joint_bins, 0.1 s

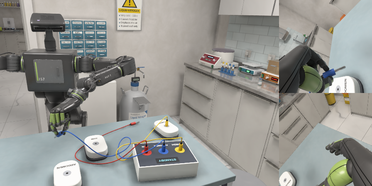R joints 105 55 -64 123 -103 90 -42, 468 -154 366, 43 69 -58, 66 -68 -32, 96, tips 15 -12 123, 21 106 124, 4 106 125, -13 107 122, -28 104 102. L joints 104 51 -107 96 80 -27 -1, 616 185 166, 44 0 -90, -60 75 -29, 4, tips 16 -33 124, 16 -60 124, 7 -45 65, -10 -42 58, -22 -42 52. Torso joints 407. Base. Camera 1367 416 608, -93 9 -35, 9 100 3

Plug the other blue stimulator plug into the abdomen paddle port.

128 128 128 128 128 128 128 255 128 128 128 128 128 128 128 128 128 128 128 128 128 128 128 128 123 127 123 112 126 132 0 128 128 128 128 128 128 128 128 128 128 128 128 128 128 128 128 128 128 128
